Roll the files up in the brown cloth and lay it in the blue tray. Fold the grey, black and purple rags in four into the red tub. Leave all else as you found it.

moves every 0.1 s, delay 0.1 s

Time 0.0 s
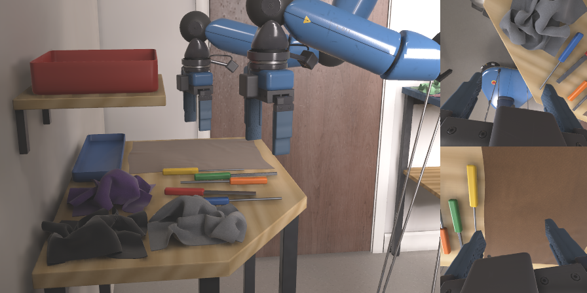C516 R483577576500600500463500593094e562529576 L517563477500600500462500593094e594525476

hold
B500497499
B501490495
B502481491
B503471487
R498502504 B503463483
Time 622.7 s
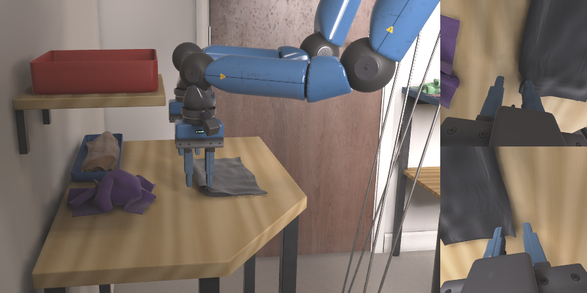C516 R478594576499600497401499488030e558535588 L485594519499600500599501511033e563530496

R520486498495514501500 L496487510501515501500
R520493495496515500500 L498493512501515500500
R519498493497516500500 L499497513501515500500
R519499492498516500505 L499499512500516499505
R519499492498515499500 L500499512500516499500
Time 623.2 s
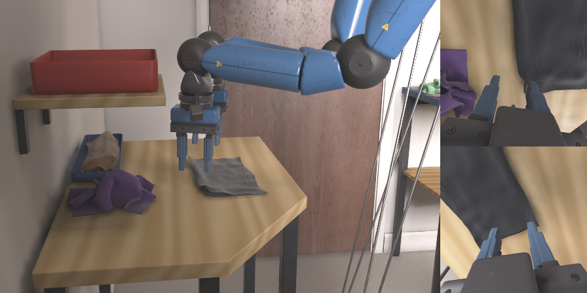C516 R489589574495599490401496516043e571538590 L483588525498600503599503484043e561529498

R520499493497515499503 L500498513501516499500
R520499493497516500500 L500499513501515499500
R519499493498515500500 L500499512500515499505
R519500493498515500500 L501499512500515499500
R518500493498515500505 L500498512501515499500
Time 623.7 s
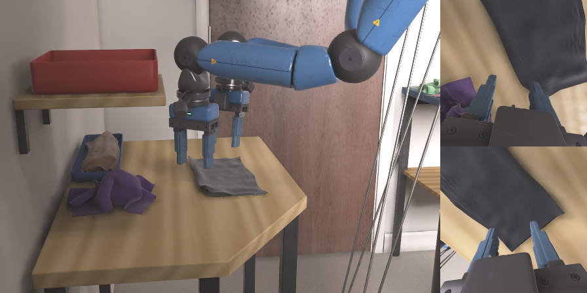C516 R500588570492599487411498545051e583539591 L483588532501600503589501455053e558527501

R517499492498515500500 L500499512501516499500
R515499492498516500500 L500500511501516499504
R510501490499516500500 L500501510501516499500
R504502488499515500503 L501502509500515499500
R501503488499515500500 L502503508500515498500
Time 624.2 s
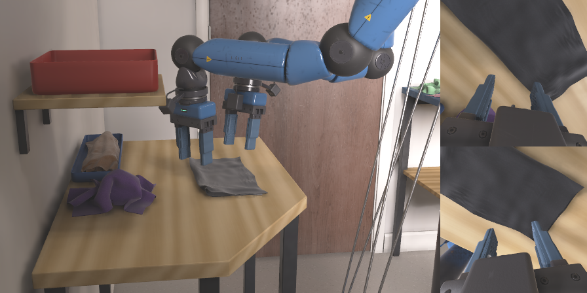C516 R508588565487598488429499570056e592539593 L483588538504600504571500430057e554524505

R500503488500516500500 L501502508501516498503
R500502488500516500500 L501502508501516499500
R500502488499516500503 L502503508501515499500
R501502488499516501500 L501502508501515499500
R502502488500515501500 L501502508501516499503
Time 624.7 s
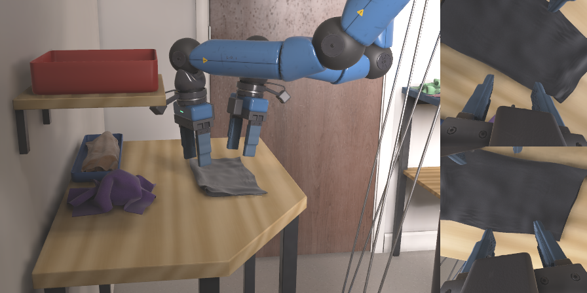C516 R508590559484598491453500588062e592539594 L484590543508600503547499412060e552522508

R502503488500515500500 L502503508501516498500
R501502488500515500500 L501502507501515498500
R500502491499512500500 L501501506501512499500
R500501494499509500503 L501501505501508500500
R501500496 L501500502500504500500
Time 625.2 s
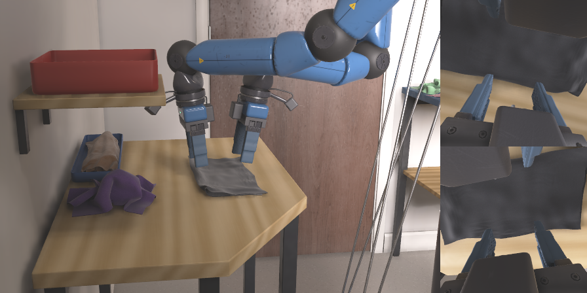C516 R509591553481598496479500598062e590539594 L485591547512599502520500402063e548519511

R501500498500501500500 L500500500
R500500500 L500500500
hold
hold
hold
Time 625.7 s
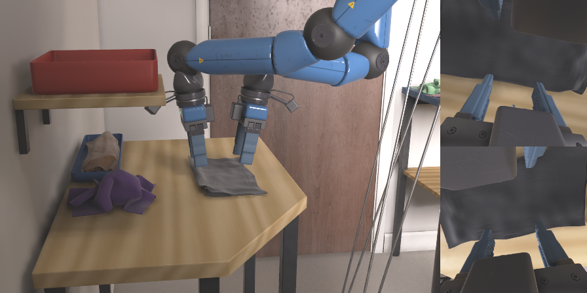C516 R509591552481598497483500599065e589539593 L485591548512599502517500401063e548518511

R500503499500500499500 L501504500501501499500
R500508499500501498500 L502507500501501497500
R500510499501501498500 L502509500500501497500
R500511499501501498500 L501511500500501497500
R500512499 L500512500
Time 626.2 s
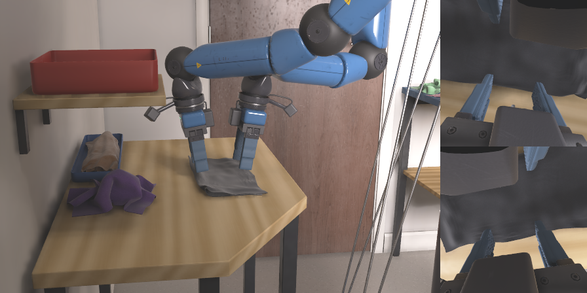C516 R509595551484599498484500599065e588539593 L486595548516599502515500401063e546516512

R500513500 L500511500
R501510500 L501509500
R501506500 L501507500
R500504500500500500497
hold
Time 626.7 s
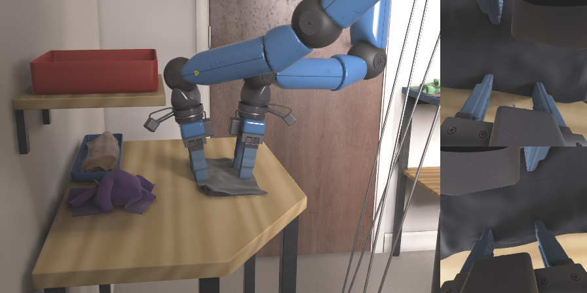C516 R509599551484599498485500599065e587539592 L486599548517599502515500401063e543513513

hold
R500503500500500500493 L500502500500500499493
hold
R501503501500500500493 L500502499500500500493
hold
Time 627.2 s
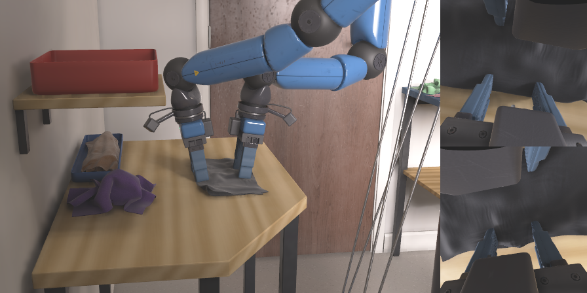C516 R509599551484599498485500599049e587539592 L486599548517599503515500401062e542512513

R500503500500500499493 L500502500500500500493
hold
R500503501500500500493 L501502500500500499493
hold
R501503501500500500493 L500502499500500500493
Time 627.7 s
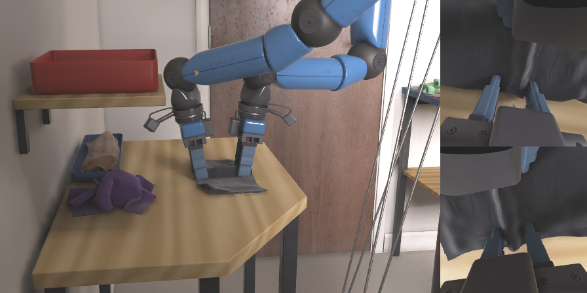C516 R509599551484599497485500599035e587539592 L486599548517598503515500401042e542512513

hold
R500503500500500499493 L501502499500500500493
hold
R500503500500500500493 L500502500500500499493
hold
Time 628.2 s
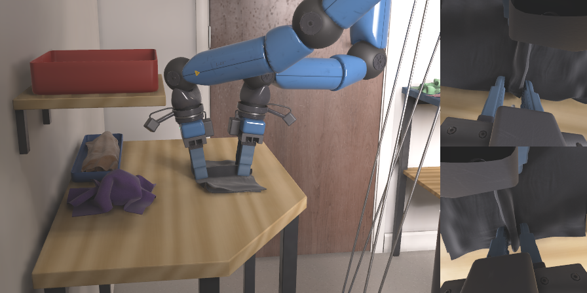C516 R509599551485599497485500599016e587539592 L486600547517599503515500401023e543513513

R501503501500500500494 L500502500500500500493
hold
R500503500500500500497 L501502499500500500494
hold
R500503501500500499497 L500502500500500500497
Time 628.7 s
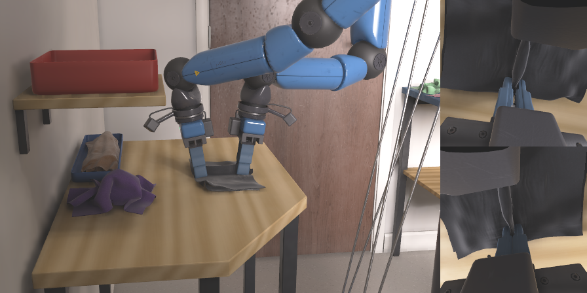C516 R509599551484599497485500599005e587539592 L486600547517599503515500401008e542513513

L500502500
L500502500500500499497
hold
L500501500
R500499501 L500498500
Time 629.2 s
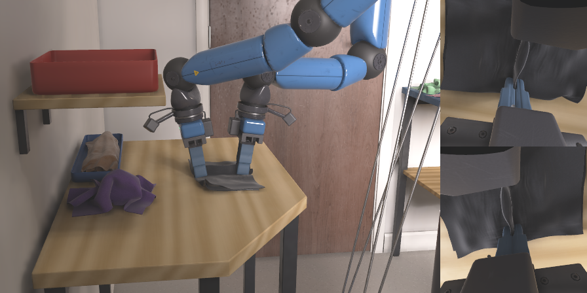C516 R509599551485599497485500599004e587539592 L486599548517598503515500401004e542512513

R500494501 L500493500
R500489500 L500488500
R501486500 L500485500
R501486500 L501486499
R501489500 L501489499
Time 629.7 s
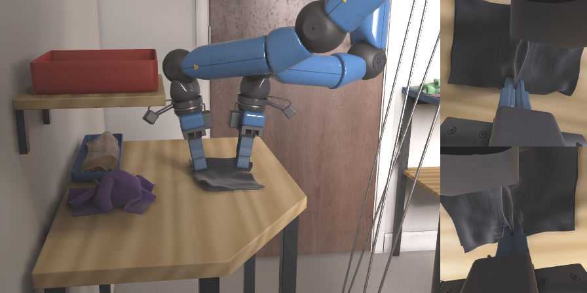C516 R509595551485599497485500599004e587539592 L486594548517598503515500401004e544515512

R500494500 L500494500
hold
hold
hold
R500490500500501501500 L500490500
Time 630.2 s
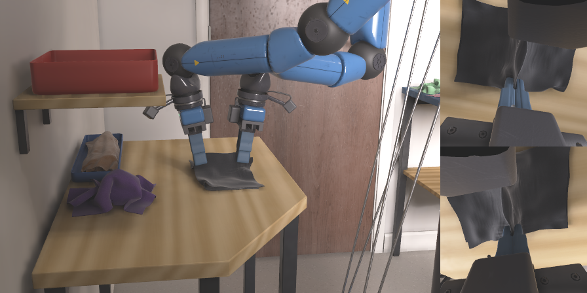C516 R509592551485599497485500599004e587539592 L486592547518598503515500401004e545516512

R500479500500500502500 L500478501
R501468502500499502500 L501468501500499499500
R501461504500497502500 L501462501500497498500
R500461506500494502500 L501461501500494499500
R500465508501491501500 L502464501501491500500
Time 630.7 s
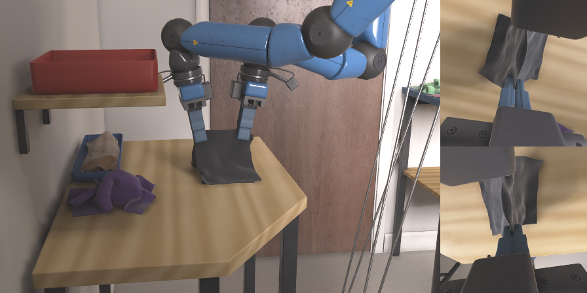C516 R509577552481598496481500598004e587539592 L486577548518598504518500402004e547517511

R499474509503488501500 L503474500503488501500
R498484509505486501500 L504485498504486502500
R498490508505486502500 L503490497504485502500
R498492508505486502500 L503492497505485502500
R498493508506485502500 L503493497505485503500
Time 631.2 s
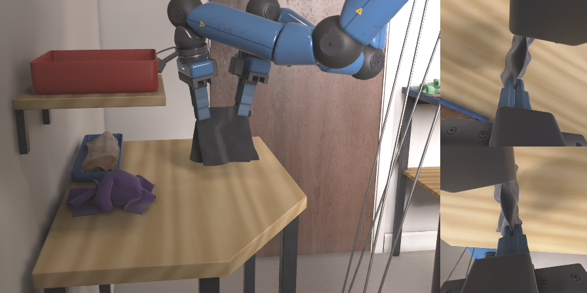C516 R508566557479598498459493591004e586539592 L487565547513598514542507409004e551521507

R498493508506485502500 L503493497505485503500
R498492508505485503500 L503492497504485503500
R498492507505486503500 L504492496504486503500
R497490502506486504500 L504490493505486505500
R496487496505486505500 L503488488505486506500
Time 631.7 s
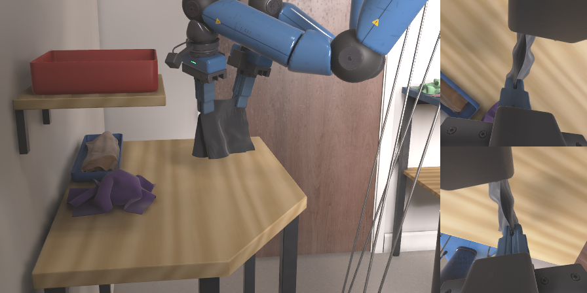C516 R507562561474597502436482574004e587539592 L489561545501597524564518426004e558527502

R495486492505486505500 L504487485504486506500
R494486489505487506500 L504486484503486506500
R494485488504487507500 L504485483503486507500
R494485488504486507500 L504485482503486507500
R494484488505486507500 L504485482504486507500
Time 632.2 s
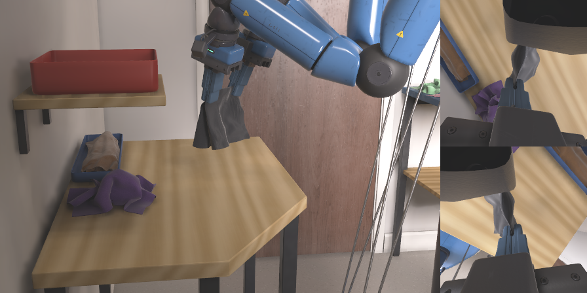C516 R504554556463593502422467553004e585539591 L491553536481594529579532447004e569533496

R494484487505487507500 L504485482504486507500
R495485487504487507500 L505485482503487507500
R495485488504487507500 L504485482503487507500
R494484488504486506500 L504485482503486507500
R494484486504486506500 L504484481503486507500
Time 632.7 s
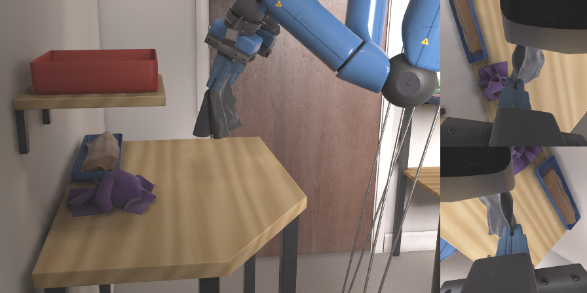C516 R501545549451587499416453528004e583539589 L494545526461588528584546472004e580537491

R493482481503488507500 L502482477503488507500
R491479475502490507500 L499479472502489507500
R490476469502491506500 L497476468500490507500
R489475465501491506500 L496475464499490506500
R489474464500492506500 L496475464500491506500
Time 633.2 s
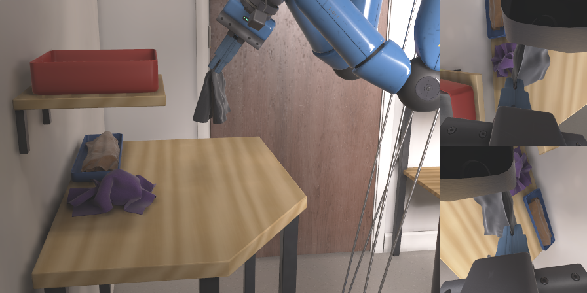C516 R496533535441581491419442508004e576538583 L494533511444580520581558491004e586538488

R489474465500492507500 L496474465500491506500
R489473465500491507500 L496474465499491506500
R489473464500491506500 L496474464499491506500
R488474463500492506500 L495474464499491506500
R486476463500493505500 L492476464500492505500
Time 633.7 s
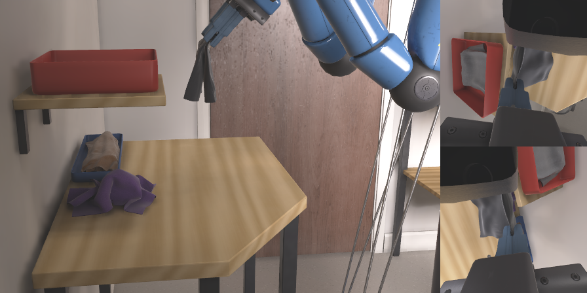C516 R490519515435573481426433495004e566534569 L492519491433573510574567504004e582538485

R483483464500495502500 L486483464500495503500
R479489466 L481489466500497500500
R481493473500499499500 L482493473
R486496481 L486496481500499499500
R493498490500500499500 L493498490
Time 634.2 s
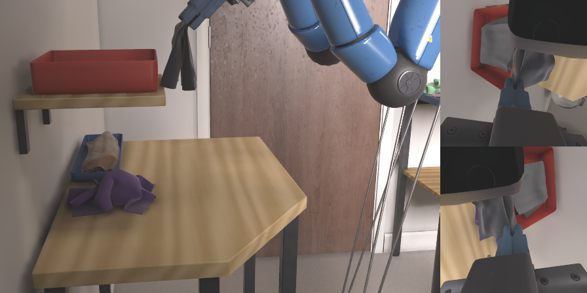C516 R480512497434572477428431490004e556526555 L483511474431572505572569510004e571534480

R498499498
hold
hold
hold
hold
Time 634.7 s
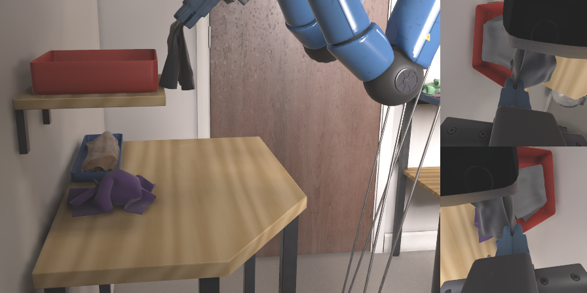C516 R479511496435572477428432490004e554524553 L483511472431572505572569510004e569533479

hold
R500500500 L500501499
hold
hold
hold
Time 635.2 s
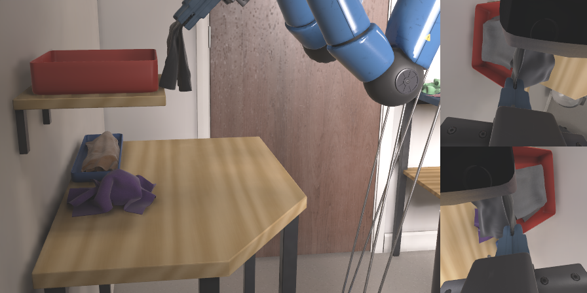C516 R479511496435572477427432490004e554524553 L482511472431572505572569510004e569534479

hold
hold
hold
hold
hold
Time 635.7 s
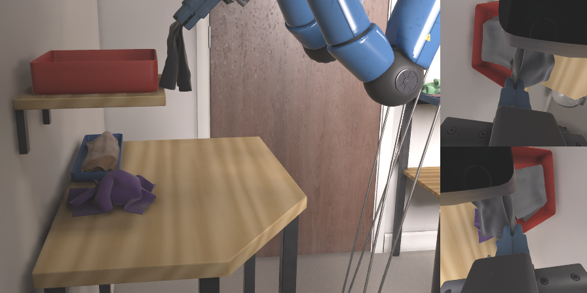C516 R479511496435572477427432490004e554524553 L482511472431572505572569510004e569534479

hold
hold
hold
R495501499500500499500 L495500499500500498500
R488501498500500498500 L488500498500500497500
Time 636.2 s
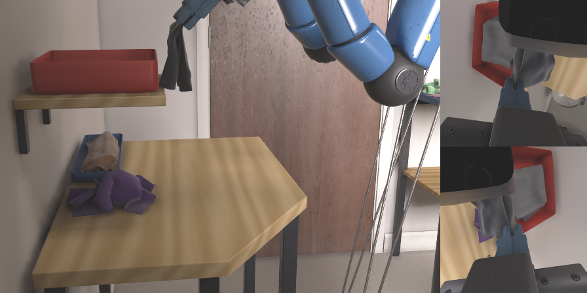C516 R479511496435573477427432490004e554524553 L482511472431572505572568510004e569534479

R480501497501500496500 L480501496500500496500
R474502495501500494500 L474502495501500495500
R472502495501500494500 L472502494501500494500
R473502495501500495500 L473502494501499494500
R474503495501500494500 L474503495501499494500
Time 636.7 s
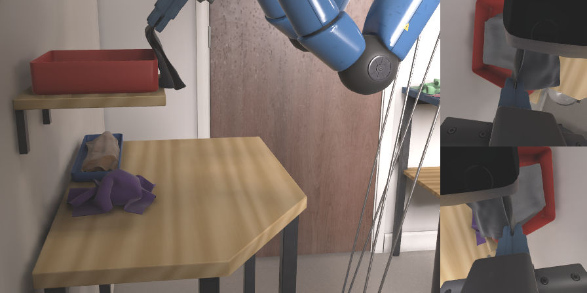C516 R466513493442579478421439490004e545518550 L469512470439579506579561510003e557528476

R474504496501499494500 L474504496500500495500
R474505497500499494500 L474505496500500494500
R474507497500500494500 L474507496501500493500
R473508497501500493500 L474508496501499494500
R473509496501500493500 L474509496501499494500
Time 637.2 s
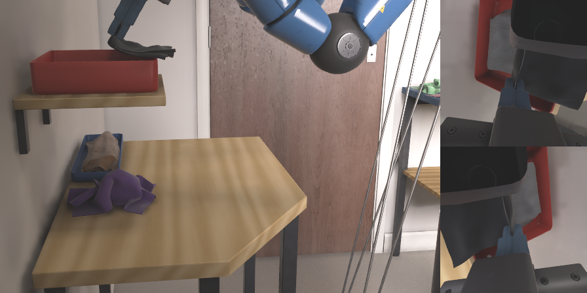C516 R451516491452585479414449489004e534508547 L454516467449586507586550511003e544519474

R476511497501500493500 L476511496501500493500
R478514497501500492500 L479513497501500492500
R481518497501500491500 L481517498501500491500
R483520498501500491500 L483520498501500491500
R488518499501500493500 L488518498501499493500
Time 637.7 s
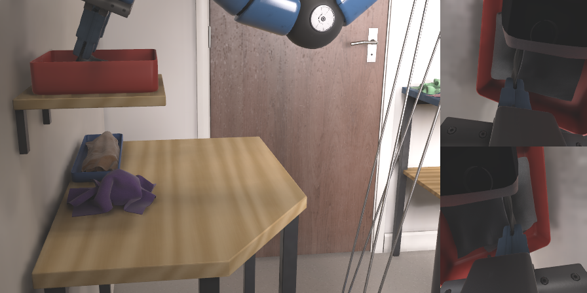C516 R439524489467592481407464488004e522493545 L442524466463593509593536512003e534509473

R494513499501500495500 L494512499500499495500
R499506500500500497500 L499506500500500497500
hold
hold
R501500500
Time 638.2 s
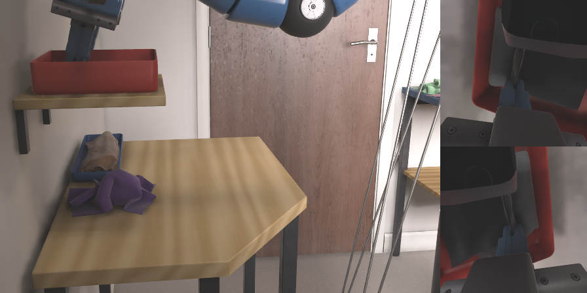C516 R436529489473594482405470488004e517484544 L439529465469595510595529513003e530504472

hold
hold
R500500500501500500510 L499500500500500500510
R499500500500500500508 L498500500500500500509
R497501500500500500520 L497501499500500500521
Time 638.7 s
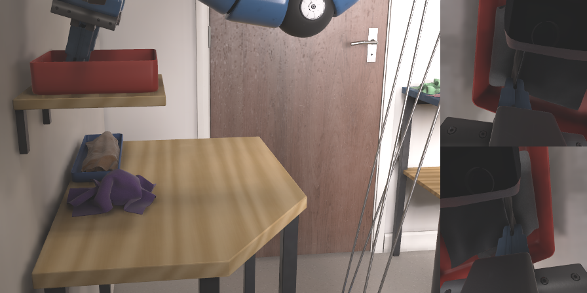C516 R436529489473595482405470487004e517484544 L439529465469595510595529513003e530504472

R495501500 L496501499
R494499499500500500513 L494500499500500500519
R493497499 L493497500500500501500
R493495499500500502500 L494494500500500502500
R494491499499500504500 L494491499499500503500
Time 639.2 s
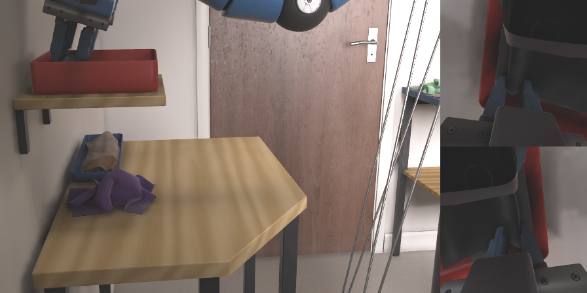C516 R432529488472594482405470488026e515479544 L436529465468594510594530513026e528502472

R495489499499500504500 L494489499499500504500
R496487500500500503500 L496486500500500504500
R497484500500500503493 L498484500500500503493
R501482500500500503500 L501483500499500503500
R505483500499500504500 L504483501499500503500
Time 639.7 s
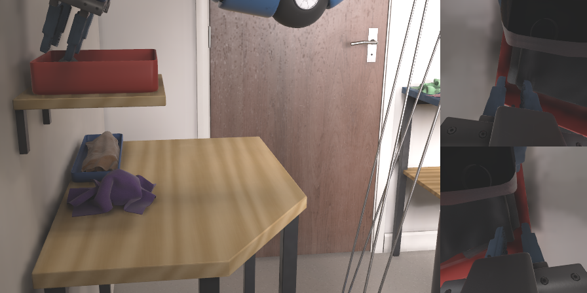C516 R430522488466592481408464488026e515479544 L433521464462592509592537512026e527501472

R504489500 L504489501500500502500
L502496501500500501493
R500499500500500500493 L501500500
hold
hold
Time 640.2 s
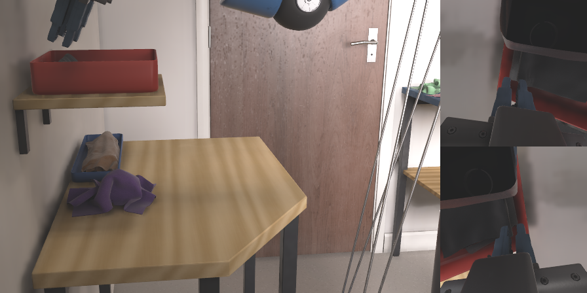C516 R431518488463591481409461488012e517482544 L435518465460591508591539512012e528502472

hold
hold
hold
hold
R501499501
L501499500
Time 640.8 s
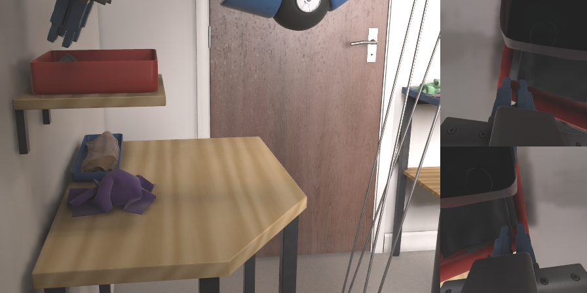C516 R431518488463591481409461488012e517482544 L435518465460591508591539512012e528502472

R501499500
R501499500
hold
L500499501
R501502500500500500497 L501501501500500500497
R503506501 L503505501
R504511501501500499500 L504511500500500499500
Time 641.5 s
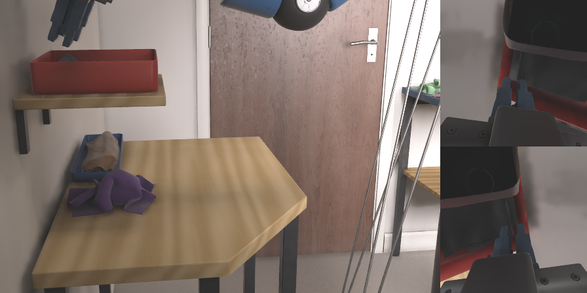C516 R432518488463591481409461488012e517483544 L435518465460591508591539512012e528502472

R505517501501500498497 L505517500
R503519500 L503520500501500498497
R499519500500500499500 L499519500501500498497
R496516499500500499500 L496516500500500499497
R496513500500500499500 L496513500
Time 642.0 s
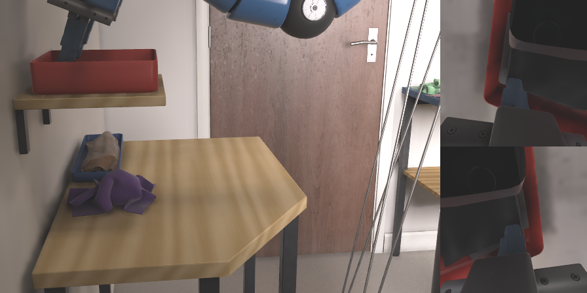C516 R433527488466592482408463488000e518486544 L436527465462592509592537512000e530505472

R497508500 L497508500
hold
R501499500 L501497500
R501493500 L501492500
R502486500 L501485500
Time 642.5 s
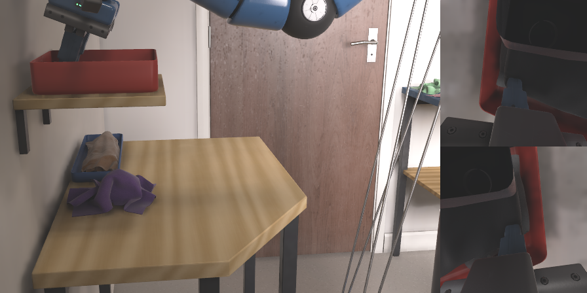C516 R431530488466592482408464488000e517483544 L435530465463592509592536512000e530505472

R503477501500500501500 L503477501500500501500
R508472501499500504500 L509472501500500503500
R516471502499500507500 L516471502499500506500
R516478502499500506500 L516478502499500507500
R509489501 L509489502
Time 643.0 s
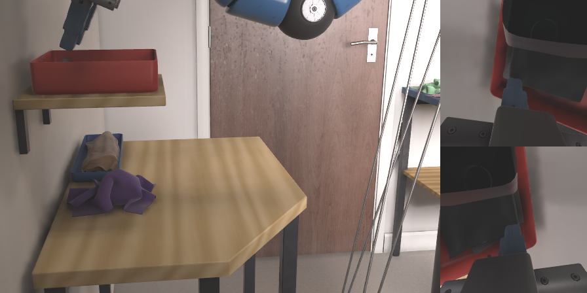C516 R435518489461590481410458488000e520490544 L438518465458590508590541512000e531506472

hold
hold
hold
hold
R509498503500500502500 L509499501500500501500
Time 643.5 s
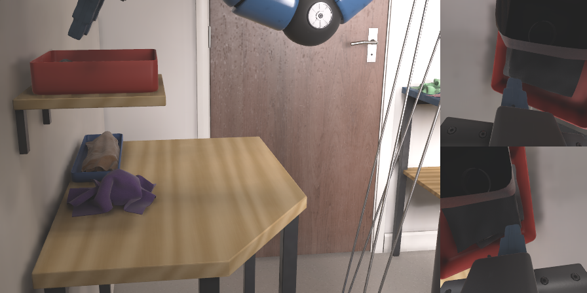C516 R437516489459589480411457488000e522492545 L440516466455589508589544512000e533508473

R520497506500500504500 L519498503499500503500
R530497508500500506500 L530497506498500506500
R537497510500500507500 L538496508498500507500
R540497511500501508500 L540497508499500507500
R540498512500501508500 L540498508499500507500
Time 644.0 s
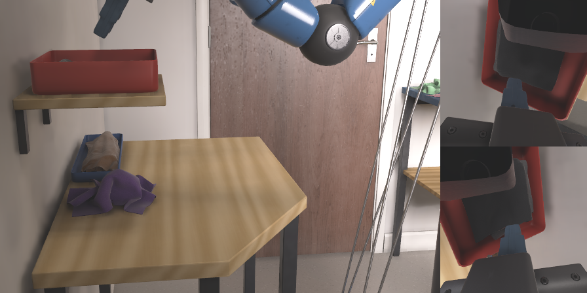C516 R449515492452585480415449488000e531505547 L452515468448585506585551511000e542517475

R537502514500501506500 L539501509498499507500
R534507517501501505500 L537506512498499506500
R532513520501501504500 L534513514498499505500
R529518523502501502500 L531518516498499504500
R525521524502502501500 L528521517498498503500
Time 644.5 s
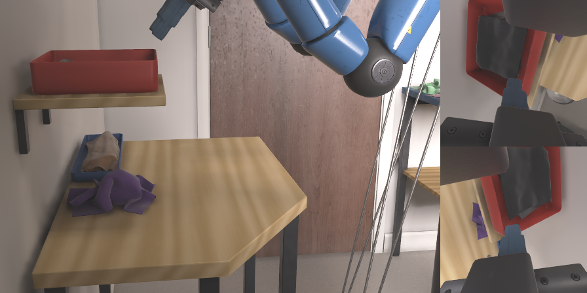C516 R469517501442579481421439490000e548522555 L473517473438578503578562510000e563531480

R522524524502502500500 L525524516497498501500
R517529523503502497500 L520529516498499499500
R511532522503501495500 L514532516499499497500
R506536522503501493500 L508536515498499495500
R502538522504502492500 L505538515498498494500
